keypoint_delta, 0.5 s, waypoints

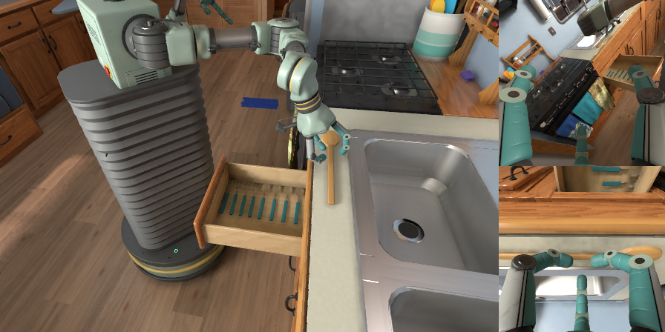R 193 493 595, 41 91 -8, 61 -21 77, 38, tips 0 -23 133, 20 12 133, -30 18 146. L -106 281 1246, 67 31 -67, -71 2 -70, 142, tips 0 82 147, 71 -41 147, -71 -41 147. Camera 1419, -2 67 75, 100 3 0

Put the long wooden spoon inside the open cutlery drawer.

R506509499502499504497501496t500500500i500500500m500500500 L500500500
